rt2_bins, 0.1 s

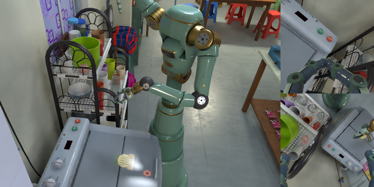R 308 -166 1509, 0 0 -100, 0 100 0, 83, tips 0 -50 96, 0 49 97. L 421 -4 1140, 63 -52 -58, -30 -85 44, 0, tips 0 2 96, 0 -5 97. Camera 934 720 1864, -54 -58 -61, -76 65 5

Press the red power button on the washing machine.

0 128 128 128 128 128 128 0 128 128 128 128 128 128 138 115 137 138 121 121 255 128 128 128 128 128 128
